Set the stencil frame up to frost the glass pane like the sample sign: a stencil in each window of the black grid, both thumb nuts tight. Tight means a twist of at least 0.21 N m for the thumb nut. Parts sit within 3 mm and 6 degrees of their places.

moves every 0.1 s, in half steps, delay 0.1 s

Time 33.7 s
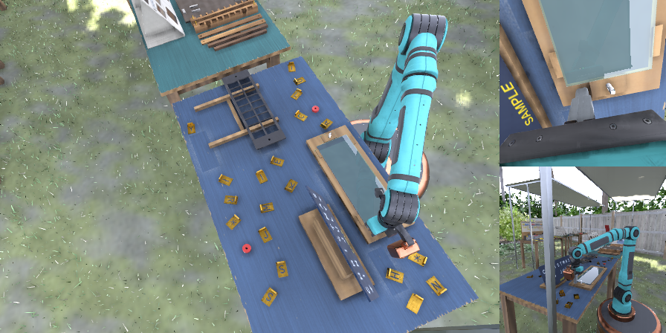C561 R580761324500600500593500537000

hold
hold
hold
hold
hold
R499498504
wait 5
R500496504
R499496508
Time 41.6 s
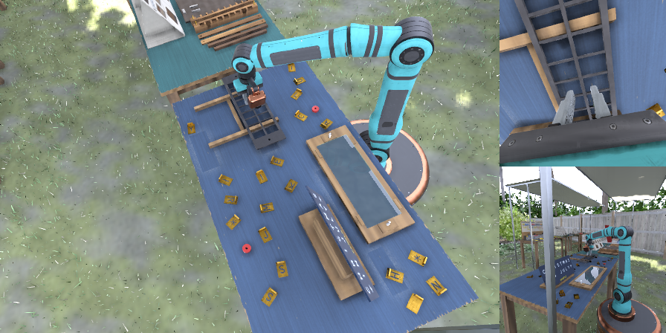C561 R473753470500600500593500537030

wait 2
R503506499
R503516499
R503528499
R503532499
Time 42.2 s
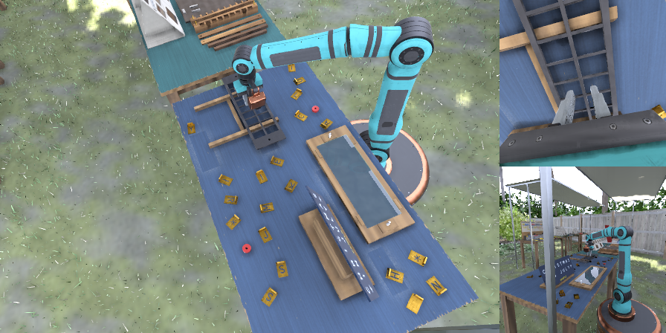C561 R473755470500600500593500537030

R503530499
R503522499
R503512499
hold
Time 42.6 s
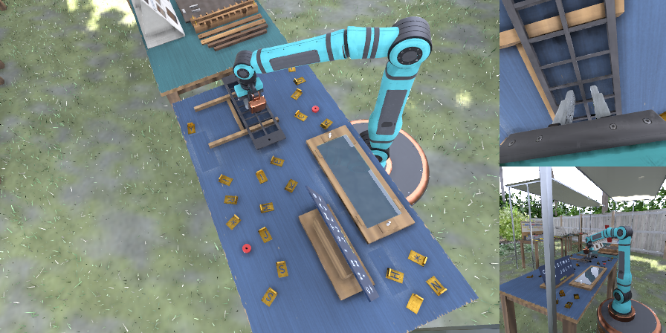C561 R473761470500600500593500537030

hold
hold
R502498501499502502470
hold
hold
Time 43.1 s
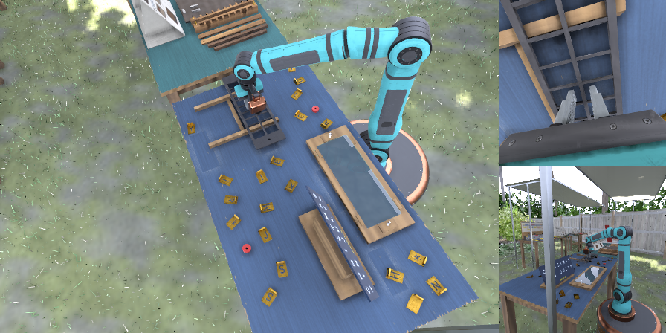C561 R473761470500600500593500537016

hold
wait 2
R503490499
R503480499
R506458496
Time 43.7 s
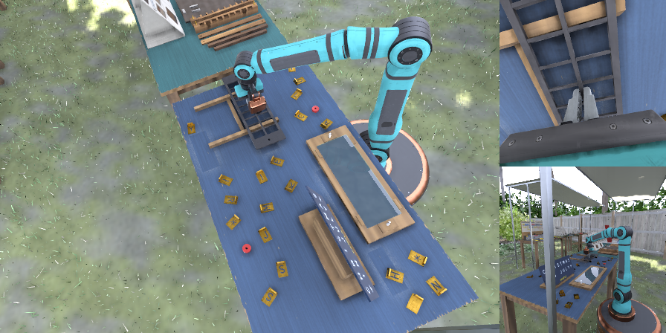C561 R473761470500600500593501537006

R512434492
R530420473
R557426447
R582444423
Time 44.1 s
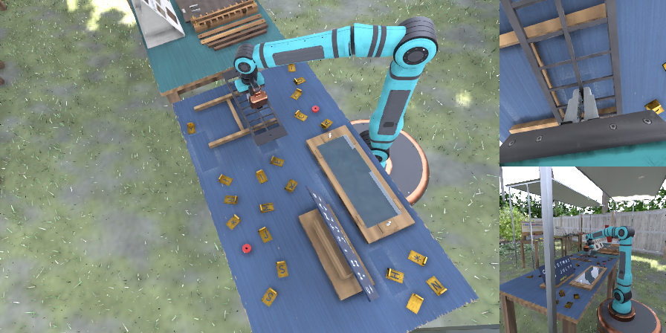C561 R476750467500600499593501537006

R597464411
R601476406500498500500
R602482405
R603484403
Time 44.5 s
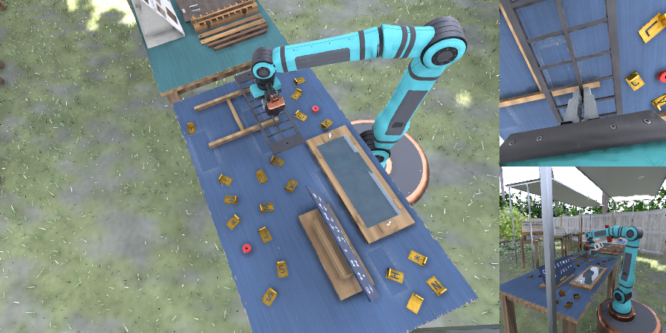C561 R493744451499600500593501537006

R603484403
R603484403
R603486403
R603490403
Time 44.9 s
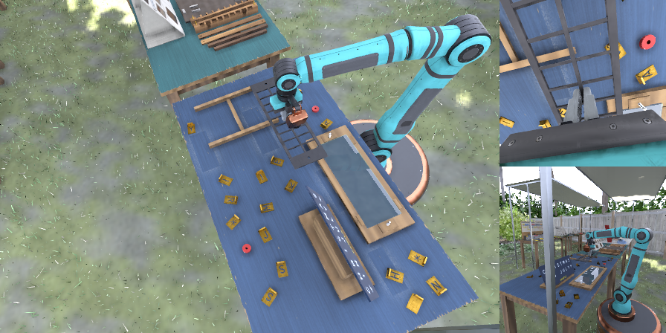C561 R511742433499600501593501537006

R602494405
R602500405
R602504405
R601506407
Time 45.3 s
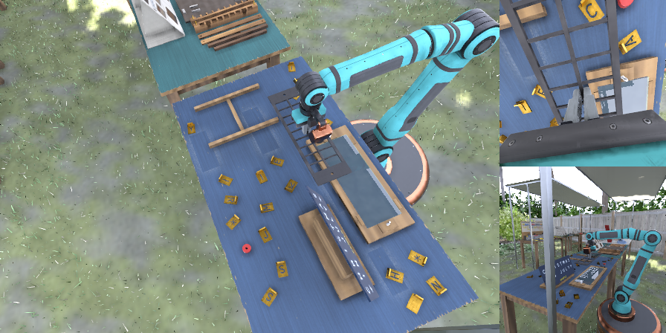C561 R530742415499600501593501537006

R598508410
R595508413
R590508413
R590508415
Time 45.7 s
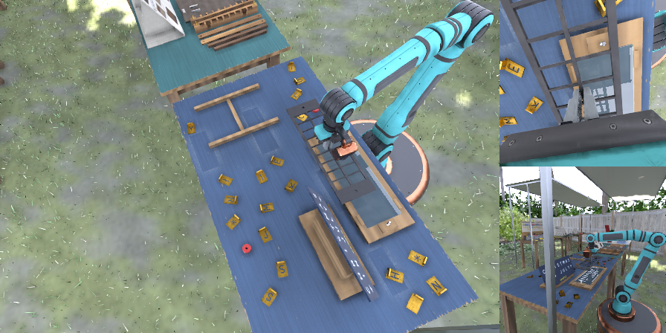C561 R547744399499600501593501537006

R590508415
R590508415
R581516425
R569528435
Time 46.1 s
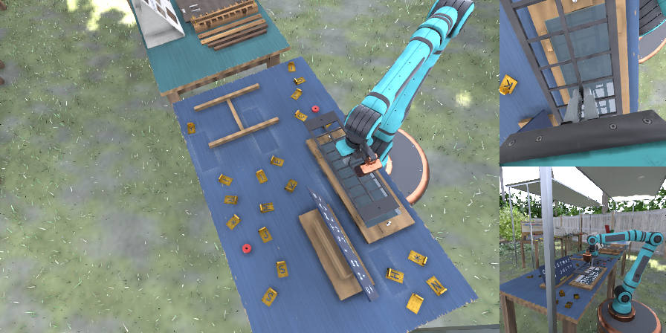C561 R564746383498600501593501537006

R545534458
R524532477
R507518492
R503508499
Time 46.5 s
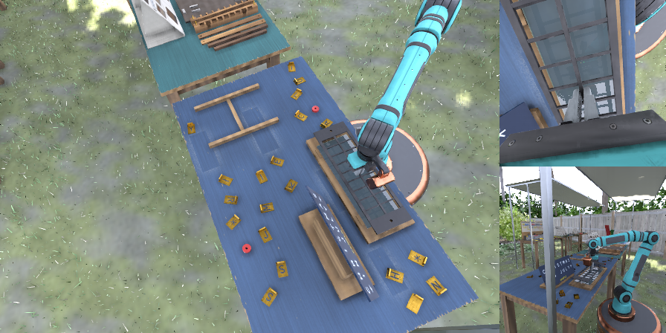C561 R571752376499600500593501537006

hold
R502496501
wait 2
R501498503
R501502503
